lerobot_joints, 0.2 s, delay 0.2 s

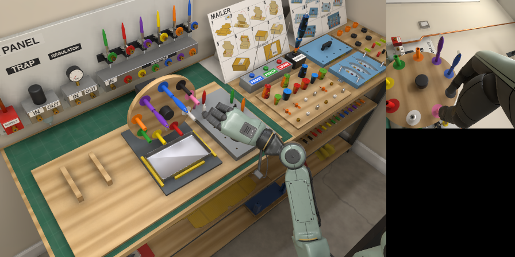R joints 98 6 124 62 -50 -81, 175 -581 1012, 20 -91 -36, 69 -13 71, 16, tips 19 32 149, 20 81 150, 8 53 86, -14 49 77. Torso joints 513. Base. Camera 517 27 1732, -28 -61 -74, -92 39 3
{"j1.pos": 97.8, "j2.pos": 6.3, "j3.pos": 124.2, "j4.pos": 62.0, "j5.pos": -50.4, "j6.pos": -80.6, "grip.pos": 14, "thumb_x.pos": 19.4, "thumb_y.pos": 31.9, "thumb_z.pos": 148.7, "index_x.pos": 20.3, "index_y.pos": 81.3, "index_z.pos": 149.9, "middle_x.pos": 8.0, "middle_y.pos": 53.0, "middle_z.pos": 86.1, "ring_x.pos": -13.7, "ring_y.pos": 49.2, "ring_z.pos": 77.4, "t1.pos": 512.9, "forward.pos": 0.0, "left.pos": 0.0, "turn_left.pos": 0.0}

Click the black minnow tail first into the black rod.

{"j1.pos": 104.3, "j2.pos": 22.5, "j3.pos": 113.3, "j4.pos": 46.3, "j5.pos": -74.2, "j6.pos": -56.0, "grip.pos": 15, "thumb_x.pos": 19.5, "thumb_y.pos": 31.6, "thumb_z.pos": 148.8, "index_x.pos": 20.1, "index_y.pos": 80.9, "index_z.pos": 149.8, "middle_x.pos": 8.2, "middle_y.pos": 53.0, "middle_z.pos": 89.2, "ring_x.pos": -13.0, "ring_y.pos": 48.7, "ring_z.pos": 79.4, "t1.pos": 512.9, "forward.pos": -0.1, "left.pos": 0.0, "turn_left.pos": 0.0}
